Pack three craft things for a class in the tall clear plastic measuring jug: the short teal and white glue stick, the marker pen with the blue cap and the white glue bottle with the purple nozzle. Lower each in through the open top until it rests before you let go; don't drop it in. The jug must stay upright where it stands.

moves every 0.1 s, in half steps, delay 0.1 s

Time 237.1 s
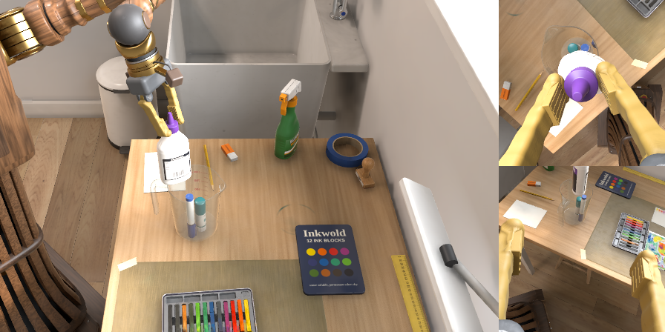C543 R394665438580549534532511406100e280638387 L470683474530594484455499411028e444645559

L518506534501486498500
hold
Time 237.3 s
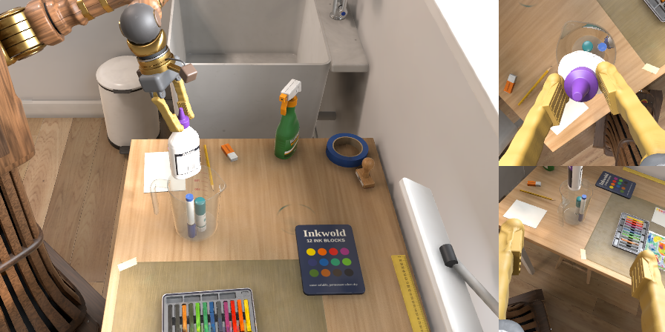C543 R394665438580549534532511406100e280638387 L473685479531594486461499408028e444647563

L499498504500498500500
hold
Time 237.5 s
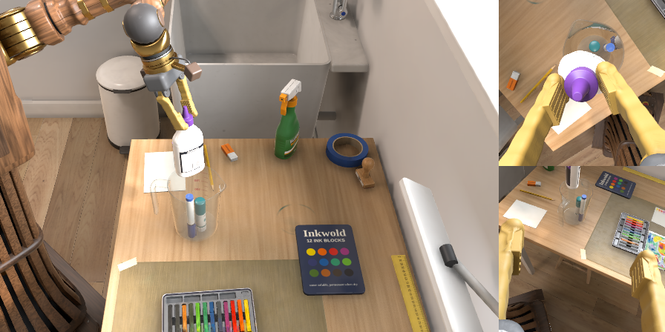C543 R394665438580549533532511406100e280638387 L475686481532594488465500406028e444647564

hold
L495514504499502502500
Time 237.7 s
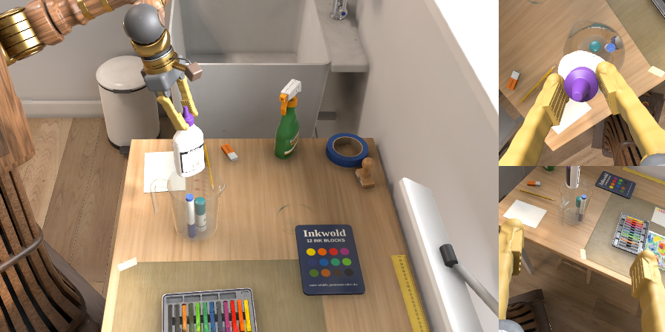C543 R394665438580549533532511406100e280638388 L475686481532594488465500406028e444647564

L494532505501502503500
L493562507
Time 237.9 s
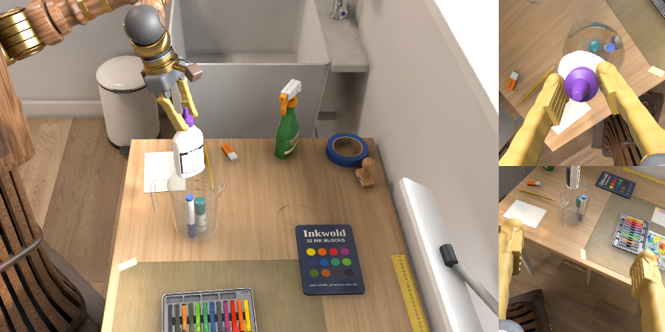C543 R394665438580549533532511406100e280638388 L475687481532594488465500406028e444647564

L494582505
L495598504
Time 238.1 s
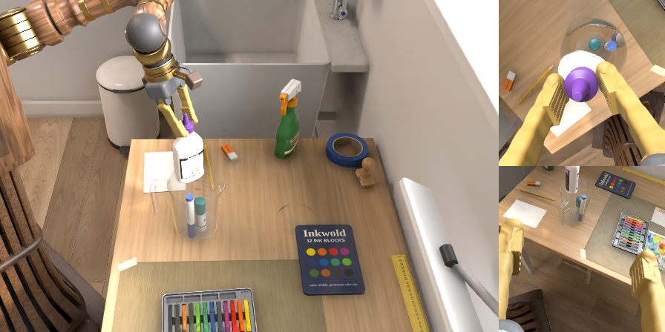C543 R394665438580549533532511406100e280638388 L475691482531594488464500407028e445649565

L496600502
L496598502e517542475
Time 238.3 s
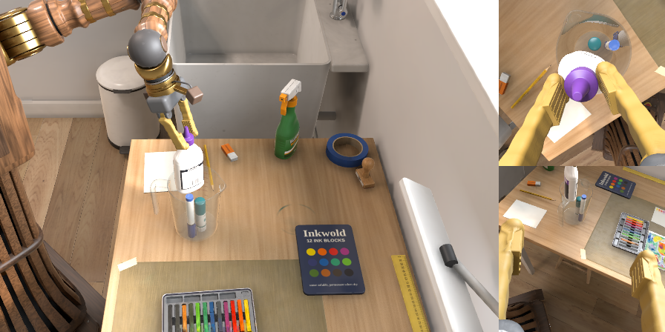C543 R394665438580549533532511406100e280638388 L475702482531594488464500407028e446652566

L497594501
L499586502
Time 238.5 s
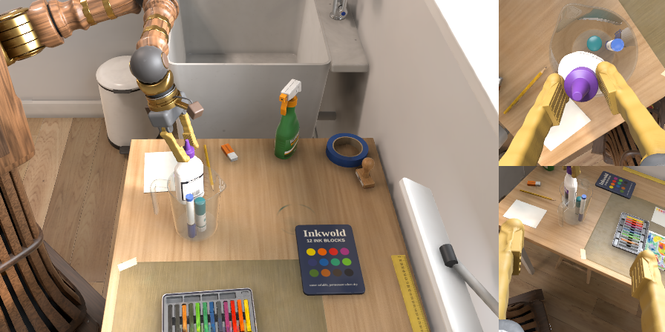C543 R394665438580549533532511406100e280638388 L475711482531594488464500407028e446655566

L499576502
L496558502
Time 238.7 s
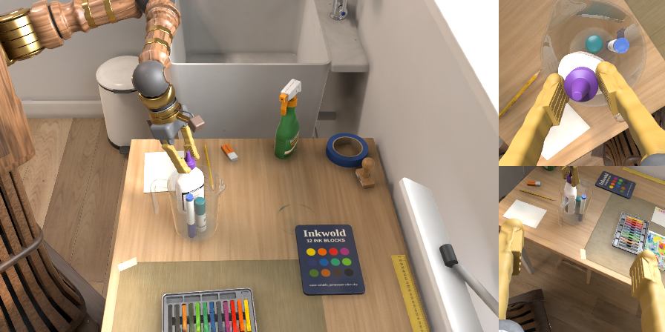C543 R394665438580549533532511406100e280638388 L475718481531594488464500407028e447659566

L496542502
L496528502
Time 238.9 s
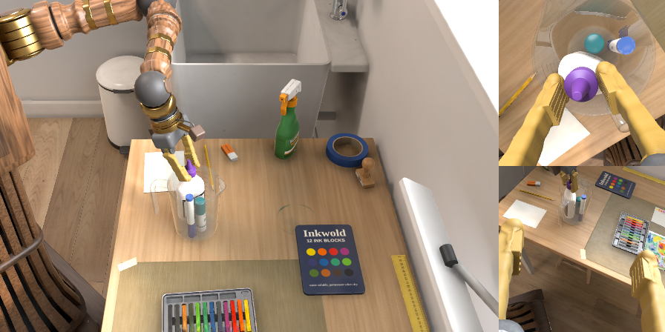C543 R394665438580549533532511406100e280638388 L475724481531594488464500407028e448661565

L496522502
hold
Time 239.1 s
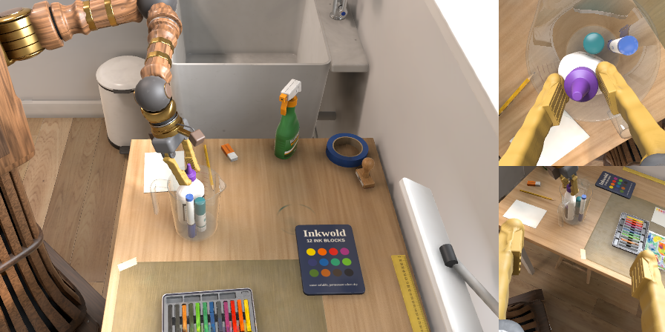C543 R394665438580549533532511406100e280638388 L475726481531594488464500407028e448662565

hold
hold
